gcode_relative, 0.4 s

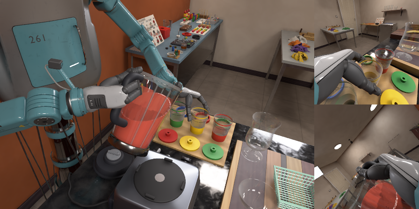R 465 31 400, -1 100 -1, 99 1 15, 0, tips 46 53 117, 21 39 66, 5 40 64. L 466 399 100, 59 -17 -79, -26 -96 0, 91, tips 16 6 125, 21 -100 126, 4 -100 125. Base. Camera 793 -310 651, -51 65 -56, 76 64 5

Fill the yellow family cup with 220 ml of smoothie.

T2 G91 G1 X0.0 Y0.0 Z0.0 A0.0 B0.0 C0.0 S66.4
T2 M100 (thumb) -0.9 -13.2 0.2
T2 M100 (index) 0.1 13.8 0.0
T2 M100 (middle) 0.1 14.9 0.0
